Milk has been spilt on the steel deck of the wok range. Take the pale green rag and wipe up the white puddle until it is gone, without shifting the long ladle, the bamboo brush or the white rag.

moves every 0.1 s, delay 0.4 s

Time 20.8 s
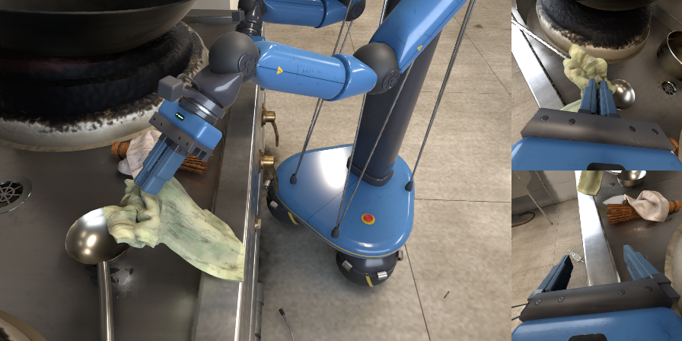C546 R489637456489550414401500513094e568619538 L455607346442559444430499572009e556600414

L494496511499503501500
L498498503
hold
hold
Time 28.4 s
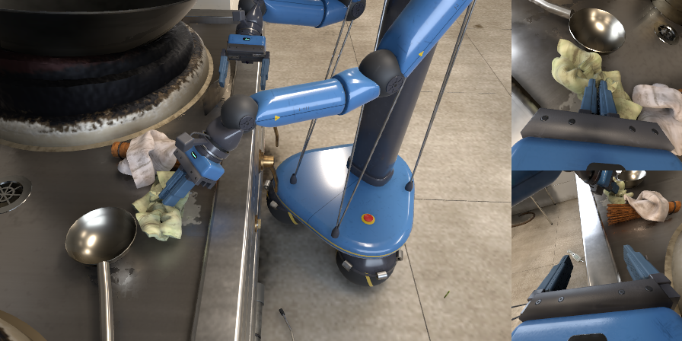C546 R489637456489550414401500513094e568619538 L452651373434566463445492583008e564610426

L512507499
L510507504501500497500
L508507508501501497500
L504507510
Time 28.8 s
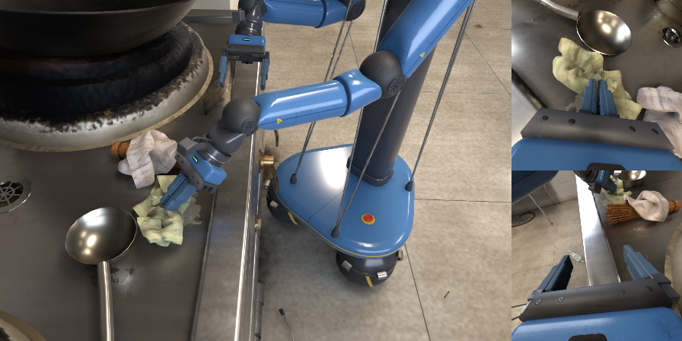C546 R489637456489550414401500513094e568619538 L454651370436567463443491582008e565610425

L499506511501501499500
L495506509500502499500
L492506507500502500500
L489506503500501501500
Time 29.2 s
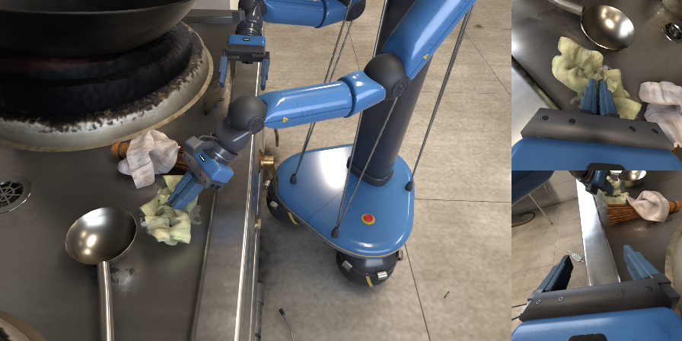C546 R489637456489550414401500513094e568619538 L457652372437568463443491582008e567611426

L488505500499501501500
L490505496
L492505493500500500500
L496506494
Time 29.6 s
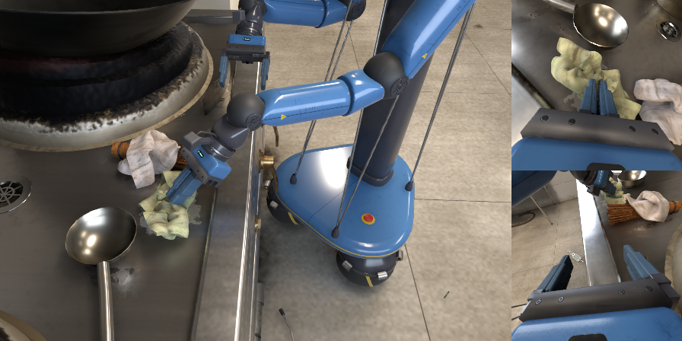C546 R489637456489550414401500513094e568619538 L455652375435567464445491583008e567612427

hold
hold
L503506494501499498500
L507506488501498497500
